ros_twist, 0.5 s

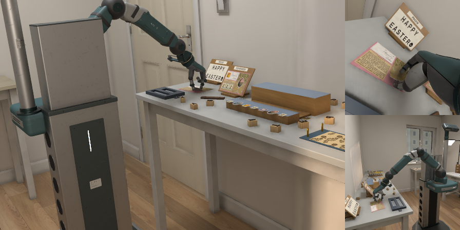R 51 -661 822, -1 3 -100, -2 -100 -3, 17, tips 16 22 124, 15 66 126, 7 44 74. Base. Camera -1586 524 1283, 81 -51 -28, -55 -83 -8

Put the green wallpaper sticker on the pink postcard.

twist: {linear: {x: 0.002, y: 0.011, z: -0.015}, angular: {x: 0.12, y: 0.01, z: 0.04}}
gripper: {position: 0.025}
thumb: {thumb_x: -0.001, thumb_y: -0.014, thumb_z: 0.000}
index: {index_x: 0.001, index_y: 0.017, index_z: 0.000}
middle: {middle_x: 0.000, middle_y: 0.000, middle_z: 0.000}
cmd_vel: {linear: {x: 0.000, y: 0.000}, angular: {z: 0.000}}
